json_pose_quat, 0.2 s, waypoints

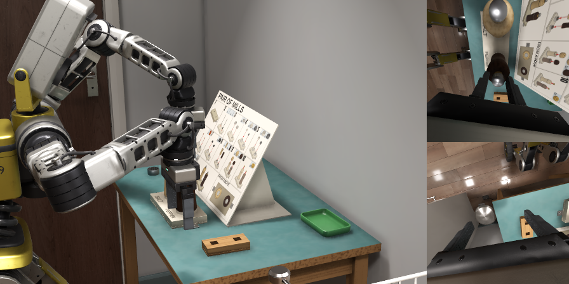R 301 -379 164, 0 0 -100, 0 100 0, 110. L 410 -66 188, 0 0 -100, 98 -21 0, 37. Base. Camera -79 -1690 773, 32 90 -31, 94 -34 -2
{"right": {"position": [0.301, -0.379, 0.164], "rotation": [0.000, -0.001, 1.000, 0.000], "gripper": 0.110}, "left": {"position": [0.410, -0.066, 0.188], "rotation": [0.001, -0.779, -0.628, 0.001], "gripper": 0.037}, "base": [0.000, 0.000, 0.000]}

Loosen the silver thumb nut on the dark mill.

{"left": {"rotation": [0.001, -0.902, -0.432, 0.000]}}
